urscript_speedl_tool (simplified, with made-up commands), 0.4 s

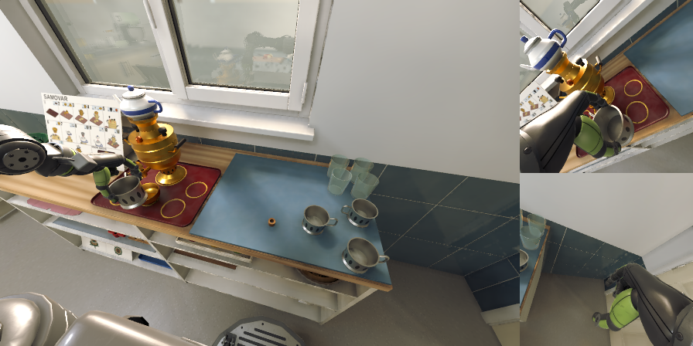R 506 241 119, 1 100 -1, 68 0 73, 38, tips 15 10 124, 15 84 125, 6 43 74, -10 40 66, -22 39 60. L -372 363 335, 0 100 0, -18 0 -98, 66, tips 15 -7 124, 24 -87 125, 7 -88 125, -10 -43 56, -22 -41 51. Base. Head 14 43. Camera 544, 0 68 73, 100 0 0

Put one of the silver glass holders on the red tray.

right: speedl(in_tool([0.000, 0.000, 0.000, 0.00, 0.00, 0.00]), a=5)
right: rq_move(154)
right: set_thumb([0.000, 0.000, 0.000])
right: set_index([0.000, 0.000, 0.000])
right: set_middle([0.000, 0.000, 0.000])
right: set_ring([0.000, 0.000, 0.000])
right: set_little([0.000, 0.000, 0.000])
left: speedl(in_tool([-0.192, -0.063, 0.012, -0.01, 0.01, -0.94]), a=5)
left: rq_move(118)
left: set_thumb([0.000, 0.000, 0.000])
left: set_index([0.000, 0.000, 0.000])
left: set_middle([0.000, 0.000, 0.000])
left: set_ring([0.000, 0.000, 0.000])
left: set_little([0.000, 0.000, 0.000])
set_base([0.000, 0.000, 0.000])
set_head([0.00, 0.00])
